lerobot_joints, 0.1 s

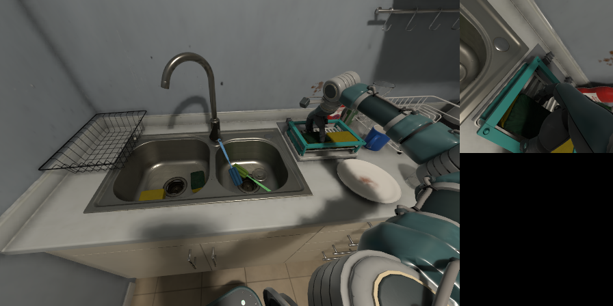R joints 92 87 -84 84 73 -82 13, 442 -587 952, -35 -9 -93, 88 -36 -30, 77, tips 15 1 124, 24 93 125, 7 92 126, -10 41 66, -22 39 60. Torso joints 623. Base. Head -25 44. Camera 126 -41 1349, 65 -30 -70, -42 -91 0
{"j1.pos": 92.2, "j2.pos": 87.1, "j3.pos": -84.3, "j4.pos": 84.1, "j5.pos": 72.9, "j6.pos": -82.2, "j7.pos": 13.5, "grip.pos": 80, "thumb_x.pos": 15.1, "thumb_y.pos": 1.0, "thumb_z.pos": 124.1, "index_x.pos": 24.1, "index_y.pos": 92.9, "index_z.pos": 124.8, "middle_x.pos": 6.6, "middle_y.pos": 92.3, "middle_z.pos": 125.5, "ring_x.pos": -9.7, "ring_y.pos": 40.5, "ring_z.pos": 66.0, "little_x.pos": -21.7, "little_y.pos": 39.0, "little_z.pos": 59.9, "t1.pos": 623.3, "forward.pos": 0.0, "left.pos": 0.0, "turn_left.pos": 0.0, "pan.pos": -25.0, "tilt.pos": 44.0}

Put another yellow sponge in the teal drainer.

{"j1.pos": 94.0, "j2.pos": 86.6, "j3.pos": -82.0, "j4.pos": 83.8, "j5.pos": 72.5, "j6.pos": -85.9, "j7.pos": 14.1, "grip.pos": 80, "thumb_x.pos": 14.8, "thumb_y.pos": 0.3, "thumb_z.pos": 124.1, "index_x.pos": 24.1, "index_y.pos": 92.7, "index_z.pos": 124.9, "middle_x.pos": 6.6, "middle_y.pos": 92.9, "middle_z.pos": 125.6, "ring_x.pos": -10.5, "ring_y.pos": 40.2, "ring_z.pos": 65.3, "little_x.pos": -21.5, "little_y.pos": 39.0, "little_z.pos": 60.0, "t1.pos": 623.4, "forward.pos": -0.1, "left.pos": -0.2, "turn_left.pos": 0.0, "pan.pos": -25.0, "tilt.pos": 43.9}
